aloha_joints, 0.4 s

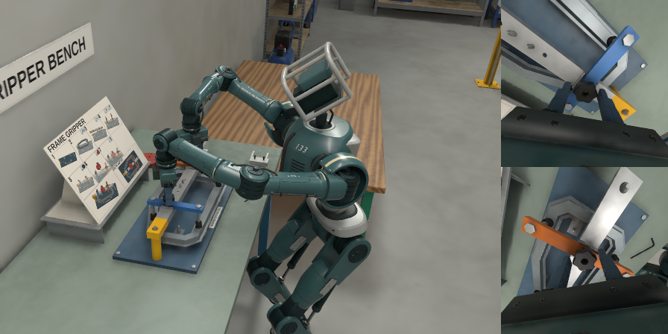R joints 122 45 -110 105 -67 88 133, 434 -199 165, -1 0 -100, -98 -21 1, 50. L joints 100 4 -85 51 -86 101 -137, 566 24 165, 0 1 -100, 9 100 1, 50. Torso joints 335. Base. Camera 779 1351 1086, -30 -80 -51, -95 32 5
[1.748, 0.065, -1.484, 0.898, -1.503, 1.762, -2.387, 0.46, 2.129, 0.789, -1.921, 1.833, -1.178, 1.540, 2.326, 0.46, 0.335, 0.000, 0.000, 0.000]

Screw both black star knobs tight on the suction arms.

[1.756, 0.060, -1.497, 0.889, -1.489, 1.760, -1.532, 0.46, 2.070, 0.804, -1.842, 1.834, -1.212, 1.580, 1.482, 0.46, 0.335, 0.000, 0.000, 0.000]
